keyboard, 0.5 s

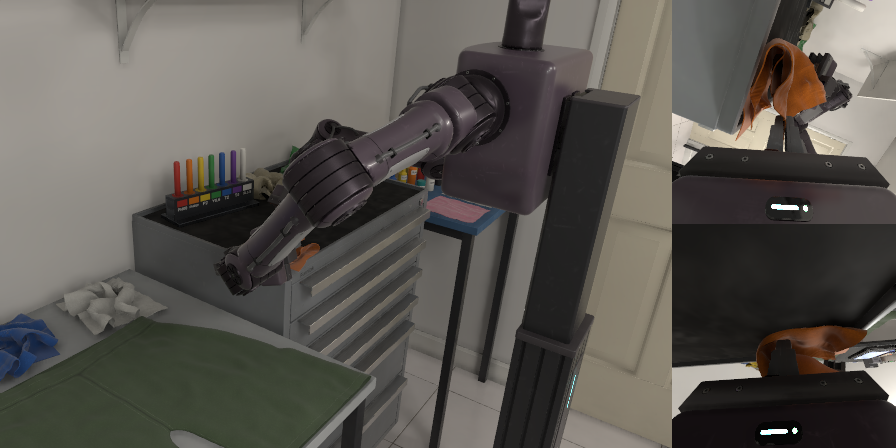R -93 568 1231, -37 74 -56, 84 0 -55, 0. L -52 528 1144, 39 11 91, -23 -95 21, 3. Base. Camera 1545, 3 39 92, 100 -7 0

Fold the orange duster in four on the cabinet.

L> d5 f20 s2 i4 e2 j14 x3
